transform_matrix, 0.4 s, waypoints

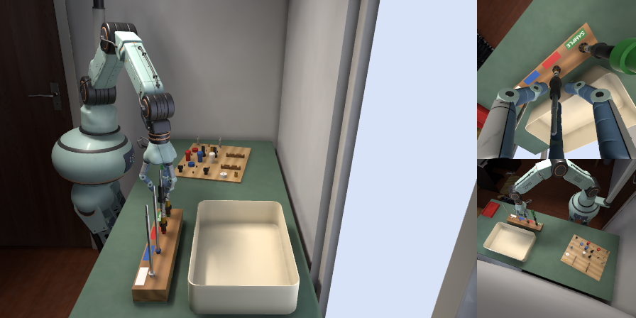R 328 -508 224, -1 -1 -100, 94 34 -1, 32, tips 0 -24 146, 20 12 147, -21 12 146. Base. Camera 528 -1519 776, 3 91 -41, 100 -2 3
matrix: -0.339 0.941 -0.011 0.328 0.941 0.339 -0.007 -0.508 -0.003 -0.013 -1.000 0.224; gripper: 0.032; thumb: 0.000 -0.024 0.146; index: 0.020 0.012 0.147; middle: -0.021 0.012 0.146
base: 0.000 0.000 0.000

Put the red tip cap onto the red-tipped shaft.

matrix: -0.338 0.941 -0.008 0.328 0.941 0.338 -0.001 -0.508 0.002 -0.008 -1.000 0.224; gripper: 0.045; thumb: 0.000 -0.031 0.146; index: 0.027 0.016 0.146; middle: -0.027 0.015 0.146
base: -0.001 0.000 0.000
